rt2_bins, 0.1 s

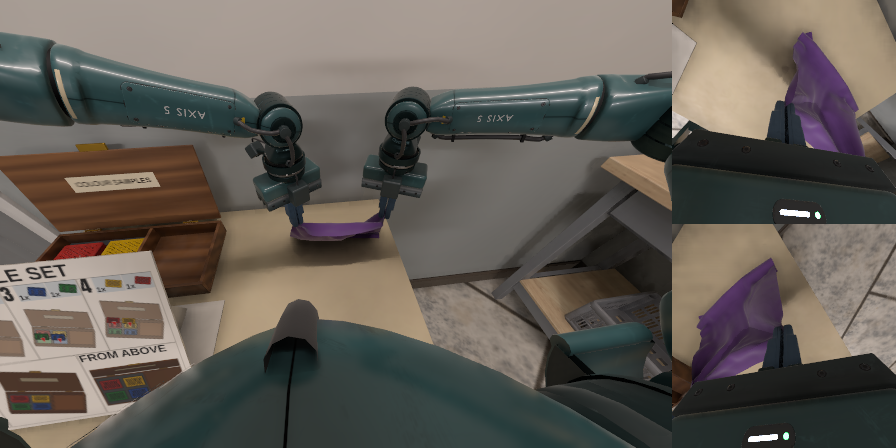R 440 -167 178, 0 1 -100, -43 -90 -1, 2. L 444 27 179, 1 0 -100, 49 -87 1, 2. Base. Head -8 48. Camera 107 -11 527, 66 -9 -74, -14 -99 0

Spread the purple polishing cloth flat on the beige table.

0 115 128 116 128 128 128 255 115 128 116 128 128 128 255 128 128 128 128 128
